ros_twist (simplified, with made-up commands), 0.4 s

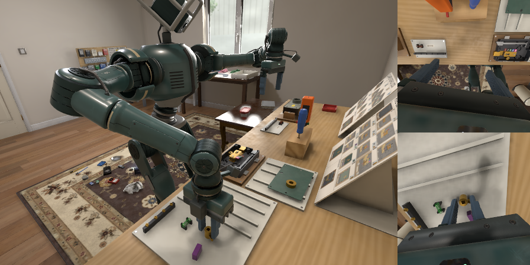R 487 -361 26, 0 1 -100, 100 0 0, 28. L 401 237 246, -1 0 -100, -22 -98 0, 110. Base. Camera 699 -649 454, -57 71 -42, 79 61 -3

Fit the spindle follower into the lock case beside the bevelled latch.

right_twist: {linear: {x: 0.000, y: 0.000, z: 0.000}, angular: {x: 0.00, y: 0.00, z: 0.00}}
right_gripper: {position: 0.002}
left_twist: {linear: {x: 0.000, y: 0.000, z: 0.000}, angular: {x: 0.00, y: 0.00, z: 0.00}}
left_gripper: {position: 0.110}
cmd_vel: {linear: {x: 0.000, y: 0.000}, angular: {z: 0.000}}
